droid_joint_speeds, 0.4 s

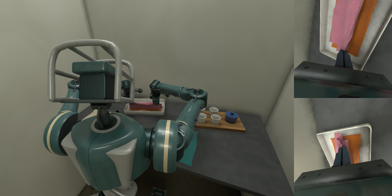R joints 98 25 -97 85 -103 73 -33, 595 -91 65, 42 3 -91, -91 -8 -42, 2. L joints 106 25 -108 89 81 -70 -19, 579 103 66, 42 3 -91, -91 -6 -42, 2. Torso joints 254. Base. Camera -318 -241 635, 85 21 -49, 21 -98 -6

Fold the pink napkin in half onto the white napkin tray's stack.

[-0.07, 0.09, -0.06, 0.24, -0.12, -0.05, 0.18, 1.00, -0.06, 0.05, -0.05, 0.21, -0.14, 0.04, 0.20, 0.98, 0.000, 0.000, 0.000, 0.000]
